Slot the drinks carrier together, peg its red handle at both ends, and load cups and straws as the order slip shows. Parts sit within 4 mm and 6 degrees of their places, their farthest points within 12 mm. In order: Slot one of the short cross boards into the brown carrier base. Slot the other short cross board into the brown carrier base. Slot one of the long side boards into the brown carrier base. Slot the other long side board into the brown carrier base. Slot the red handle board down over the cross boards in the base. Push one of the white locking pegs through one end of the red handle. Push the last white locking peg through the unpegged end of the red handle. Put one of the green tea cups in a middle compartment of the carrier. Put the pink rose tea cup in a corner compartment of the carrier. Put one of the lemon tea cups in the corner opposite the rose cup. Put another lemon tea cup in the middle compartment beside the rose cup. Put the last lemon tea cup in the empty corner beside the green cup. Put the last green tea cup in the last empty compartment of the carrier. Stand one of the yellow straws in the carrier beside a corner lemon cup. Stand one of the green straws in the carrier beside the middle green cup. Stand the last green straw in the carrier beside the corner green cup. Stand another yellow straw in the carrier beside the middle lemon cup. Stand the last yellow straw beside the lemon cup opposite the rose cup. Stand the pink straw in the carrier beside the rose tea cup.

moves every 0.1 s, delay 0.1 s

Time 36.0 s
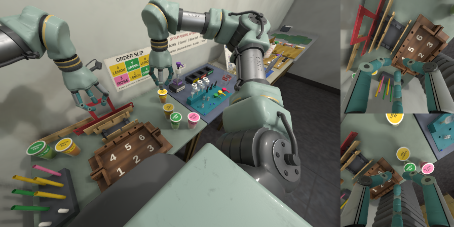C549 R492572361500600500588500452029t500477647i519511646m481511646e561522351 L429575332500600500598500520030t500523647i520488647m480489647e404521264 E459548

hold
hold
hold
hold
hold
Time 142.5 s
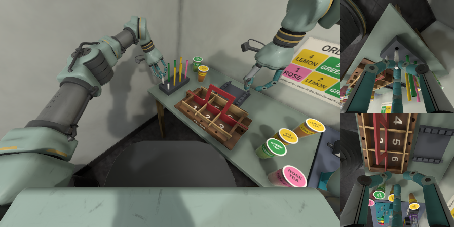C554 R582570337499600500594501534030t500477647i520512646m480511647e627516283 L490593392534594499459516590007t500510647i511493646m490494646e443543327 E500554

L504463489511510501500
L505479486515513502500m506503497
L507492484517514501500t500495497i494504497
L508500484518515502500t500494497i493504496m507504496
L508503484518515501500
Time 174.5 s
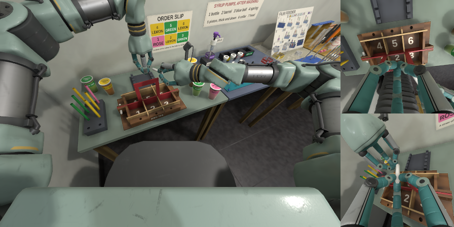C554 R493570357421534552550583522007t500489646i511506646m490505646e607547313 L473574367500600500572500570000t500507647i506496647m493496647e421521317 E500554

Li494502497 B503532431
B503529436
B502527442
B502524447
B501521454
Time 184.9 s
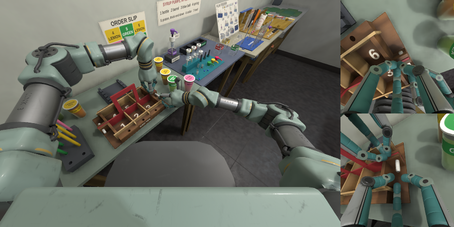C554 R491615361422547541559577523017t500485646i513511646m485508646e601585306 L474608370500600501570499572000t500506647i506496647m494496647e421543324 E500554

Rt500503501i499496501
Rt500504500i497497500m504498500
Rt500504500i496498500m504498500
Rt500504500i496498500m504498500
Rt500504500i496498500m505498500
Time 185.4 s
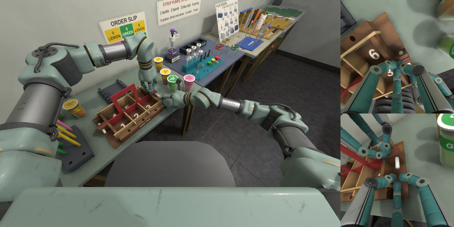C554 R492615360422547541559577523007t500489646i511506646m490505647e601585306 L474608370500600501570499572000t500506647i506496647m494496647e421543324 E500554

Rt500504500i496498500m505498500
R499499500t500504500i496497500m505497500
R498499501t500504500i496497500
R497499502t500503499i496498498m504497498
R496499504t500505498i494496497m507496496
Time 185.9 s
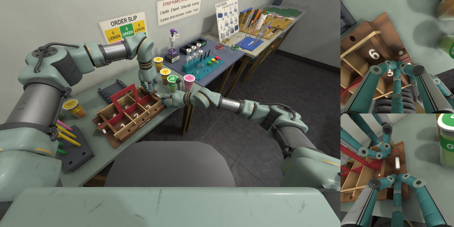C554 R492615361422547541559577523000t500493648i507504648m493504648e601585306 L474608370500600501570499572000t500506647i506496647m494496647e421543324 E500554

R495500504t500506497i493496496m507495496
R494500505
R494500505
R494499506
R493499506
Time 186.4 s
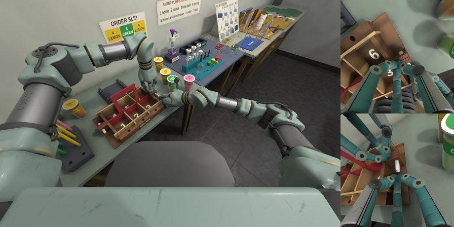C554 R490615363422547541559577523000t500493647i507504647m494504648e599585307 L474608370500600501570499572000t500506647i506496647m494496647e421543324 E500554

R493499506
R493500506
R492500507
R491500507t500505498i497496498m507496496
R491500508t500508496i493494496m512494493
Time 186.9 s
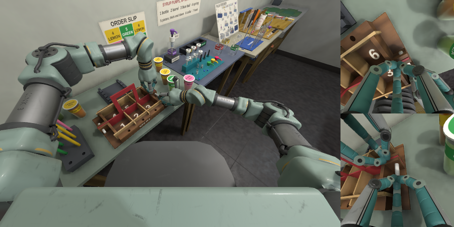C554 R488615365422547541559577523000t500493647i503505645m492503648e596584309 L474608371500600502570499572000t500506647i506496647m494496647e421543324 E500554

R491500508t500509496i493493496m514493492
Rt500510495i493492495m515492491
Ri491490494m516491490
Rt500510495i490489493m517491489
Rt500511494i490488492m518490488
Ri489488492m519490488
Rt500512493i488487490m520489486
R492500508t500513493i487486490m521489486
R491500509t500514492i486486489m522488484
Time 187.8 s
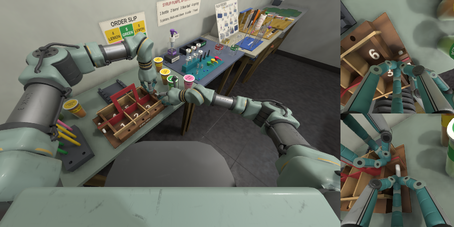C554 R487615366422547541559577523000t500495646i502507645m492503648e595584310 L474608371500600502570499572000t500506647i506496647m494496647e421544325 E500554

R489500511i485485489m523488484
R487500513t500515492i485484488m524487483
R485501515t500513493i487485490m523488484
R485501516t500508496i494487495m519492489e484495510
R485501515t500503499i500490499m513495493
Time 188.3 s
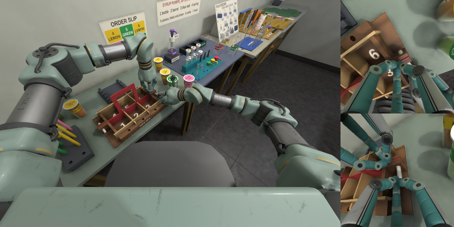C554 R485615367422548541559577523000t500498644i498509643m491503649e593583312 L473608372499600502570499572000t500506647i508497648m494496647e420544325 E500554

R485502514i501490499
hold
Rt500502500
R489502510501501500500 Li484504494m508506495
Lt500492496i483504493m509507495
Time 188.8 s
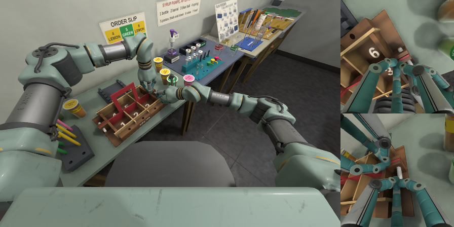C554 R483615369422548540559577523000t500498644i497511643m491504649e591582314 L473608372498600503569499572000t500506647i511499648m495495647e420543325 E500554

R490501509 Lt500491495i482505492m510508493
R490501509 Lt500490494i481505491m511508492
R489501510 L504514494t500489494i480506490m512509492
R487501511 Lt500495498i487501496m504505497
R485501513 Lt500497498i488501496m503504498
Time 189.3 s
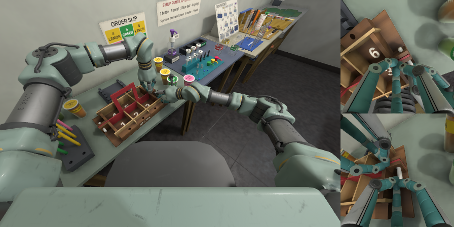C554 R483615369422548540560577523000t500499644i497511643m491504649e591582314 L473608372498600503569499572000t500505647i511500648m496495646e421543325 E500554

R483501515 Lm503504498
R481501517
R481501516 Lm503504497
R481501515 Lt500497498
R482501514 L504515494
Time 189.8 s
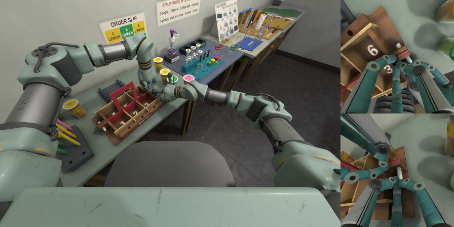C554 R481615372422549540560576524000t500499644i497511643m491505649e588581316 L472607372498600504569499572007t500505647i521500650m495494647e420543325 E500554

Lm503503498
R483502513
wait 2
R486502511
R488502508
R491502506 Lt500498499
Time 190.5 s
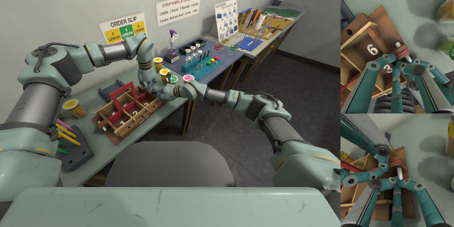C554 R480615372422549540560576524000t500499643i497512643m491505649e587580317 L472607372497600504569499572008t500505646i522500650m495494646e420543325 E500554

R494502503 Lt500498498i477500494
R496502501
R497501500i500489499 Lm503502498
R497501500t500497501i503492500m508496494
R497501500t500489503i511497502m499501497
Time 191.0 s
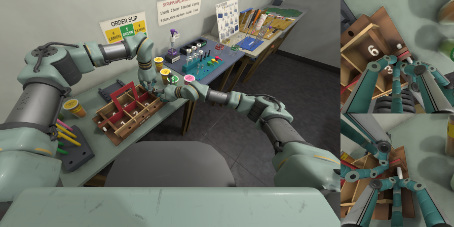C554 R482615371422548540560576524000t500498644i498511644m491504649e590581314 L473607372498600504569499572005t500506646i518501649m495494646e421543324 E500554

Rt500483502i516500502m493505497 Lt500498499
Rt500483503i516501503m492506498
Rt500487502i515500503m490506500
R498498498t500496500i513498502m490503500
R502500495i509498501m490502501
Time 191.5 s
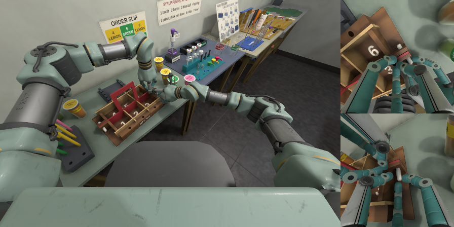C554 R482615371422548541560577524021t500479647i516512647m488510645e590582313 L473607371498600504569499572005t500506646i518501649m495494646e421543324 E500554

R507501492t500502500i504497500m489501502
R513501489i499498500
R516501487m488500503
R517501487i497500500
R515501489t500505500i496499500m494500503 Lm502502498
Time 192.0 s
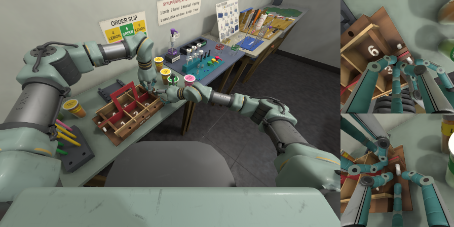C554 R487615368422547542560577524022t500481647i518509647m484509645e595583311 L473607371498600504569499572005t500506646i518501649m495494646e421543324 E500554

R510501492t500506500i495498500m500500502
Ri495497500m503500501
Rt500506500i495497500m505500501
Rt500506500i495497500m505499500
R501500500t500506500i495497500m505499500
